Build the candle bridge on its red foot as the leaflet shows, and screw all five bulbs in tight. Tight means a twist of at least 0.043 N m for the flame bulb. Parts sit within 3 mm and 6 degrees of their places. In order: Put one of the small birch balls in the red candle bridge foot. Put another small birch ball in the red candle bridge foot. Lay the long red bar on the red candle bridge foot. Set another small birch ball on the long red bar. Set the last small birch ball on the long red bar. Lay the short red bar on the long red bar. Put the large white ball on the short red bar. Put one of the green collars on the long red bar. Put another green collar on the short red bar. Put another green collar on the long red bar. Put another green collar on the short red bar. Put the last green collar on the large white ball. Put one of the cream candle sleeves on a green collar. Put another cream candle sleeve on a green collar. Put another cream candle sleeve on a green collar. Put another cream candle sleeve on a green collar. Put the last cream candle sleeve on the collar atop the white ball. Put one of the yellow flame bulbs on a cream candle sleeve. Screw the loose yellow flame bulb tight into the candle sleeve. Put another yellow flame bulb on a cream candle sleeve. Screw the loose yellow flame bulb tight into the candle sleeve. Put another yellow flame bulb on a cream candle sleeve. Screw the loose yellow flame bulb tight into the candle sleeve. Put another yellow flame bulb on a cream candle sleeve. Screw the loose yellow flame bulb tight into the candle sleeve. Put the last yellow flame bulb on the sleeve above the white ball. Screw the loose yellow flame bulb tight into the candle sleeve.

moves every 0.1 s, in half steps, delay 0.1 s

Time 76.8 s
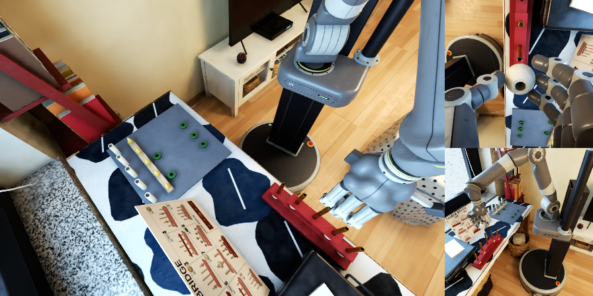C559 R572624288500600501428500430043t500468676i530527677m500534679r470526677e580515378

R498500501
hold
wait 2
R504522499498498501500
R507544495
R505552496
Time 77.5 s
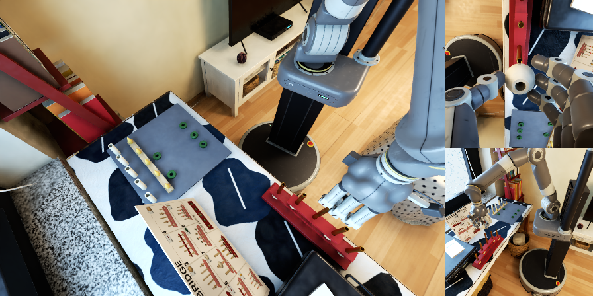C559 R572628288500600500429500429043t500468676i530527677m500534679r470526677e580516376

R502548499e506510481
R499538503
R500526500
R498524501
R498528501
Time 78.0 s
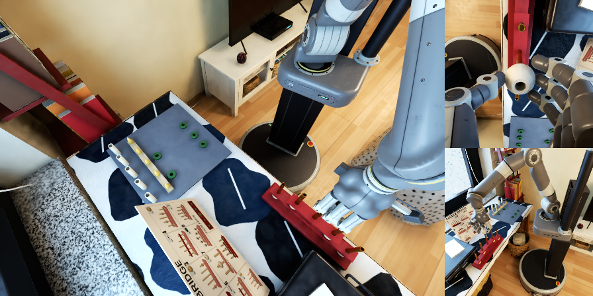C559 R573640287500600500429500430043t500468676i530527677m500534679r470526677e581518371

R500550500
R500574500
R500586500
R500586500
R500584500
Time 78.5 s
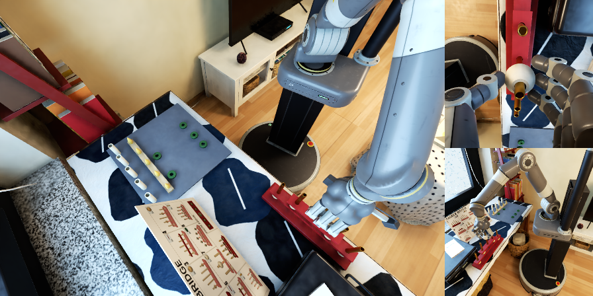C559 R573658287500600500429500429043t500468676i530527677m500534679r470526677e580524361

R500580500
R500554500
R501522502
R501504502
hold
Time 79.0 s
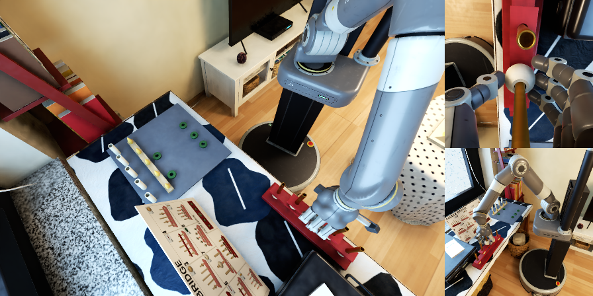C559 R573670287500600500429500430043t500468676i530527677m500534679r470526677e579530355

hold
hold
hold
Rt500498502i500513503m500499501r500513503
Rt500475506i500545504m500520504r500546504
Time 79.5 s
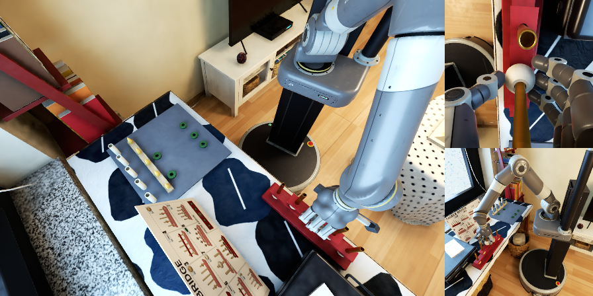C559 R573670287500600500429500430046t500466677i530535680m500535680r470534680e579530355

Rt500454504i500577491m500537503r500578491
Rt500447498i500579478m500551498r500579477
Rt500461494m500537495r500551477
Rt500481495i500520487m500521495
Rt500491497i500507494r500508494
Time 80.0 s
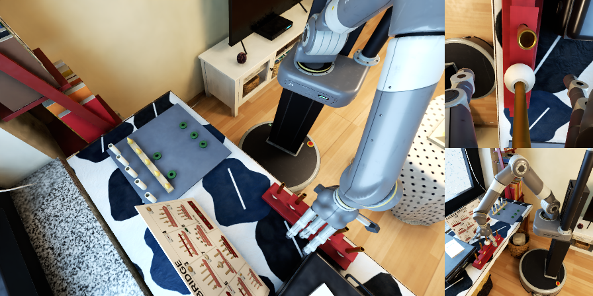C559 R573670287500600500429500429152t500412678i530619662m500588679r470620660e579529355

Rt500494498r500504496
R493498505t500501499i500506495m500497500
R460486532t500511499m500488500
R427478563
R408486581499498498500t500509499m500490499r500501500
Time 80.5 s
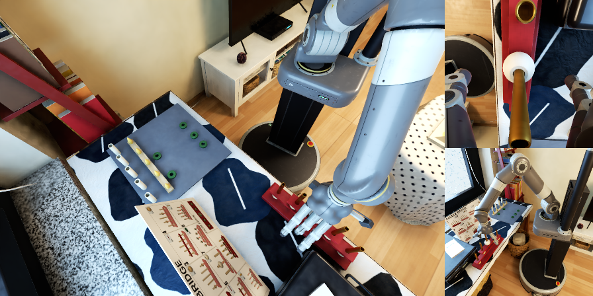C559 R565668294500600500429499429138t500418677i530624657m500580679r470624657e576526360

R404504582t500507499m500490499
R406516580t500507500m500489500
R404520582t500507500m500488500
R403520585501498502500t500507500m500488500
R404520582t500507500m500488500
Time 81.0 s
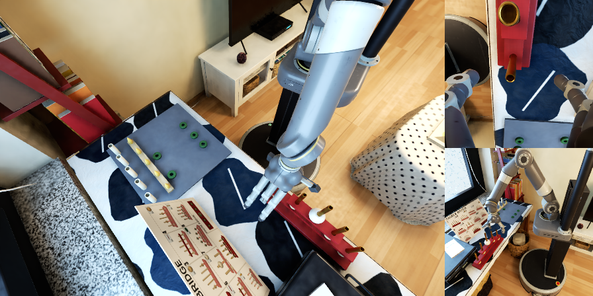C559 R535672319500600499431499428109t500429676i530625657m500561678r470625657e562522369

R406520581t500508499m500488500
R404520582t500508499m500488500
R404520582502498499500t500509500m500488496
R404518582t500509500m500488490
R404518582t500510500m500487483
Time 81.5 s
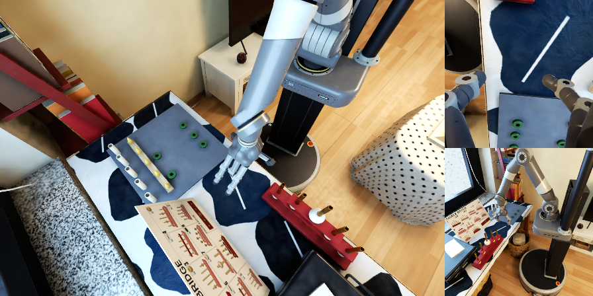C559 R511677340501600500432500427080t500439676i530625657m500543674r470625657e546523377

R404520582t500510500m500489487
R404522582501498502500t500510499m500497492
R404522582t500511493m500497498
R406524581t500512487
R409528578t500512484
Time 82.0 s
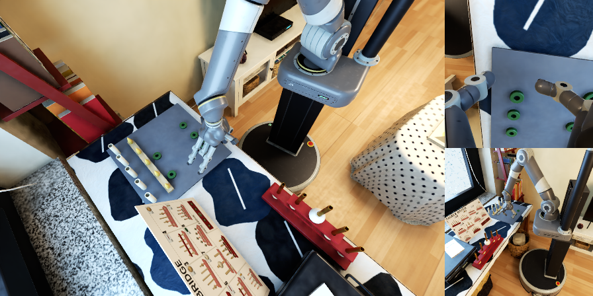C559 R485683362501600500432500426052t500456670i530625657m500532660r470625657e529529387

R422534567498498501500t500510491
R442538551t500501502i500498501m500496499r500498502
R469526526501500502500t500498502i500500499m500500499r500499500
R491508505t500500497i500501499m500501500
Rt500503495r500501499
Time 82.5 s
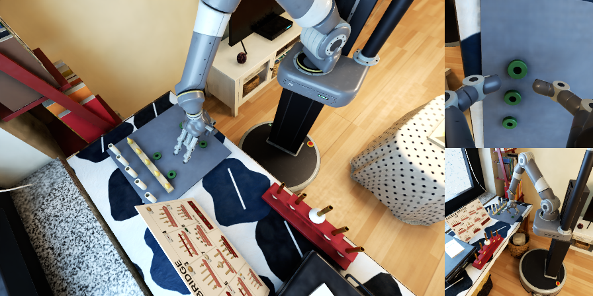C559 R471691374501600499433500426044t500463661i530624657m500531660r470621660e518536393

Rt500499499m500499500
R501504502t500501499m500501500
R503528501t500500499i500499501m500498499
R503552503501500502500t500503498i500494505m500495498r500499500
R501550502t500503499i500493506m500493498r500494505
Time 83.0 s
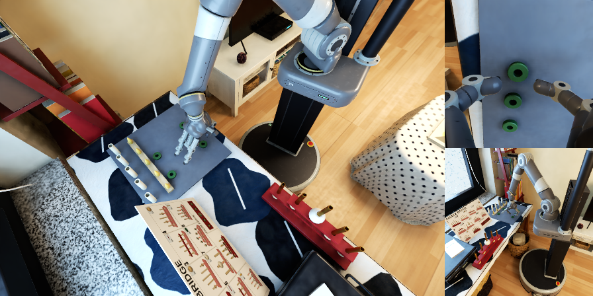C559 R472698374500600500433500426039t500465658i530622659m500528659r470619662e515540391

R500532500t500501500i500501499m500498501r500504497
R502514499t500509500m500497502
R500506500t500511500m500497502
Rt500505500m500496501
Rt500503500i500501499m500496500
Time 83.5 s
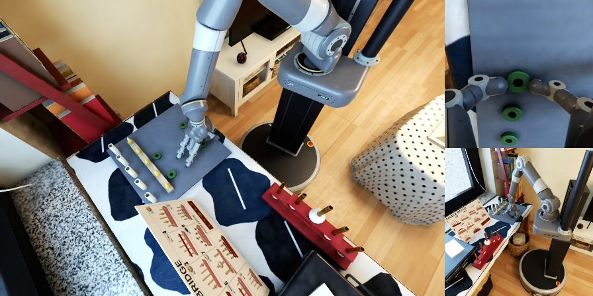C559 R472701374499600500433499426028t500473658i530624657m500525661r470623659e512543390

Rt500499499i500500501m500497499r500501499
Rt500501498i500494505m500494497r500498502
Rt500502498i500493506r500493506
Rt500504498i500489509m500493497r500491507
R502494499i500494505r500491507
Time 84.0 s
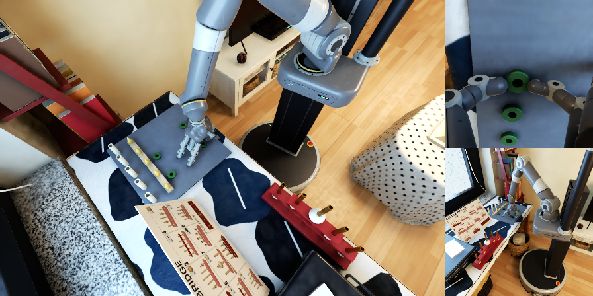C559 R472701374499600500433499426028t500472658i530613667m500523660r470615665e512543390

R502484499i500496503r500493505
R513462489500498500500i500497502r500493505
R538438469500494500500
R559428451500490500500
R572434440502488499500i500498501r500499500
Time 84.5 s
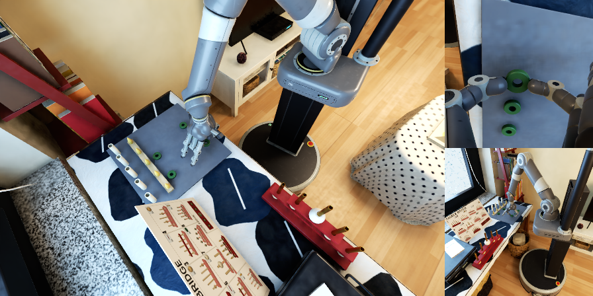C559 R481687366499600500437499422028t500472658i530609670m500523660r470607671e523533389

R576444436502488499500
R578450435501490497500i500497502m500494498r500499500
R578452435499490498500i500496502r500495503
R578452433500488500500r500493504
R580452432502488499500
